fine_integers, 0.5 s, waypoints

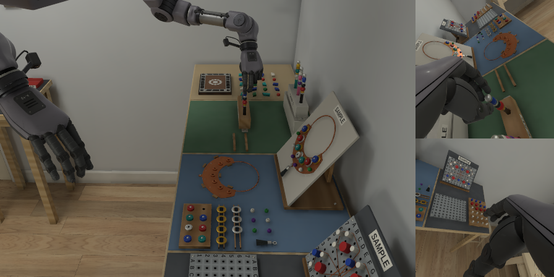R 430 -399 373, 0 0 -100, 100 0 0, 96, tips 15 -12 123, 26 105 124, 5 106 125, -16 106 122, -40 102 103. L 429 432 157, -1 0 -100, -57 82 0, 14, tips 14 -33 124, 22 -66 125, 5 -58 124, -12 -42 57, -28 -40 52. Base. Camera 942 -742 777, -42 72 -55, 87 49 -1
43036,-39913,37322,-22202,-22213,-6,9600,1503,-1204,12307,2592,10542,12444,500,10633,12532,-1610,10618,12174,-3972,10202,10319,42886,43221,15709,9449,-29902,-3,1372,1396,-3329,12358,2215,-6589,12544,500,-5812,12406,-1169,-4226,5732,-2761,-3964,5207,0,0,0

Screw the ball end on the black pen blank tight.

43028,-39930,37329,-22209,-22217,-1,9600,1499,-1201,12307,2591,10539,12445,500,10631,12533,-1610,10615,12175,-3972,10200,10320,42840,43040,15673,19758,-24394,-5,2116,1512,-2868,12453,2234,-6483,12524,500,-6497,12515,-1156,-4063,6531,-2738,-3786,5966,2,-3,0
